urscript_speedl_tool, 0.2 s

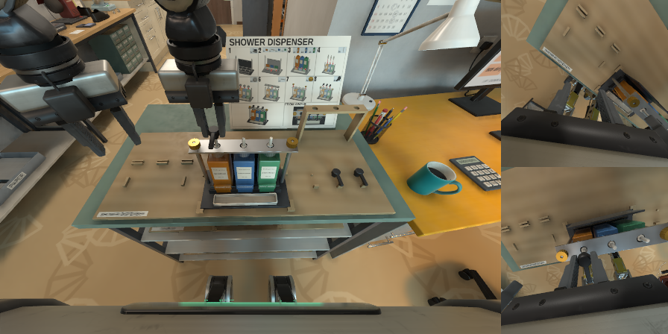R -74 220 266, 0 100 0, 100 0 3, 23. L -245 214 223, 0 100 0, 87 0 48, 50. Base. Head 0 52. Camera 435, 0 79 62, 100 0 0

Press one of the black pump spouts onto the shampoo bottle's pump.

speedl(in_tool([0.000, -0.001, 0.015, -0.02, 0.00, 0.00]), a=5) # right
rq_move(228) # right
speedl(in_tool([0.000, 0.000, 0.000, 0.00, 0.00, 0.00]), a=5) # left
rq_move(140) # left
set_base([0.000, 0.000, 0.00])
set_head([0.00, 0.00])
